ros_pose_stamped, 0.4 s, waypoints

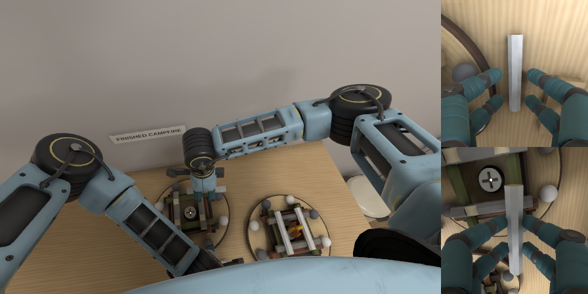R 351 -15 892, 0 0 -100, 99 -16 0, 12, tips 19 -14 131, 19 15 131, -19 15 131, -19 -13 131. L 155 18 804, 9 0 -100, -100 0 -9, 26, tips 18 21 131, 19 -21 131, -19 -21 131, -19 21 131. Base. Camera 123 -14 1463, 54 -11 -84, -19 -98 0
right_pose: {position: {x: 0.3506, y: -0.0149, z: 0.8924}, orientation: {x: 0.762, y: 0.648, z: -0.003, w: 0.000}}
right_gripper: {position: 0.0124}
right_thumb: {thumb_x: 0.0187, thumb_y: -0.0139, thumb_z: 0.1306}
right_index: {index_x: 0.0186, index_y: 0.0147, index_z: 0.1312}
right_middle: {middle_x: -0.0186, middle_y: 0.0155, middle_z: 0.1307}
right_ring: {ring_x: -0.0186, ring_y: -0.0133, ring_z: 0.1307}
left_pose: {position: {x: 0.1553, y: 0.0176, z: 0.8044}, orientation: {x: -0.706, y: 0.707, z: -0.029, w: 0.032}}
left_gripper: {position: 0.0262}
left_thumb: {thumb_x: 0.0182, thumb_y: 0.0210, thumb_z: 0.1309}
left_index: {index_x: 0.0186, index_y: -0.0214, index_z: 0.1309}
left_middle: {middle_x: -0.0186, middle_y: -0.0211, middle_z: 0.1310}
left_ring: {ring_x: -0.0186, ring_y: 0.0209, ring_z: 0.1314}
base: {forward: 0.0000, left: 0.0000, turn_left: 0.000}

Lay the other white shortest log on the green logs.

right_pose: {position: {x: 0.3492, y: 0.0461, z: 0.8631}, orientation: {x: 0.723, y: 0.691, z: 0.001, w: 0.000}}
right_gripper: {position: 0.0010}
right_thumb: {thumb_x: 0.0187, thumb_y: -0.0025, thumb_z: 0.1261}
right_index: {index_x: 0.0186, index_y: -0.0040, index_z: 0.1235}
right_middle: {middle_x: -0.0186, middle_y: -0.0006, middle_z: 0.1241}
right_ring: {ring_x: -0.0186, ring_y: 0.0033, ring_z: 0.1235}
left_pose: {position: {x: 0.1554, y: 0.0183, z: 0.8046}, orientation: {x: -0.709, y: 0.704, z: -0.028, w: 0.030}}
left_gripper: {position: 0.0260}
left_index: {index_x: 0.0186, index_y: -0.0212, index_z: 0.1309}
left_middle: {middle_x: -0.0186, middle_y: -0.0209, middle_z: 0.1310}
base: {forward: 0.0006, left: 0.0000, turn_left: -0.001}
